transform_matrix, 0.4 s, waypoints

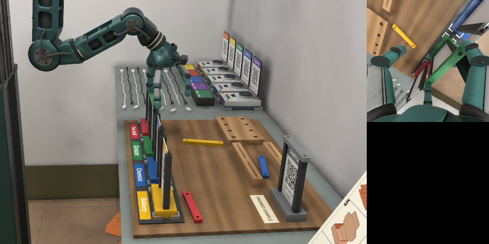R 386 -26 200, 16 1 -99, -99 -7 -16, 133, tips 0 -60 156, 70 41 152, -72 42 152. Base. Camera 202 -1348 633, 16 92 -36, 99 -16 5
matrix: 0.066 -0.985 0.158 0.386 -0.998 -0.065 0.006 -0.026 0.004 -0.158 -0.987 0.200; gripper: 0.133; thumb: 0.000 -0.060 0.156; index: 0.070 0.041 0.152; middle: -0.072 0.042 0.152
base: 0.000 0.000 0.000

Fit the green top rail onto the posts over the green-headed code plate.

matrix: 0.065 -0.985 0.160 0.385 -0.998 -0.065 0.006 -0.026 0.005 -0.160 -0.987 0.200; gripper: 0.148; thumb: 0.000 -0.087 0.150; index: 0.078 0.045 0.149; middle: -0.077 0.045 0.150
